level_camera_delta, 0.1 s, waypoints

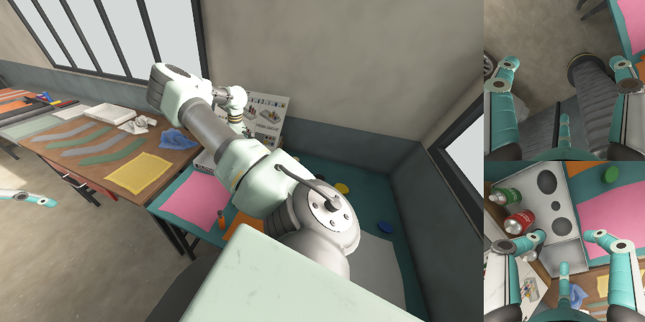R -27 466 598, 0 100 1, -96 0 -29, 67, tips 0 -42 147, 36 21 147, -36 21 146. L -476 317 136, 0 100 0, 50 0 87, 142, tips 0 82 147, 71 -41 147, -71 -41 147. Base. Head -60 42. Camera 664, 0 67 74, 100 0 0

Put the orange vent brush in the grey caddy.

R493503460499504500501t500499500i501501500m500500500 L500500500500500500500 B500500501
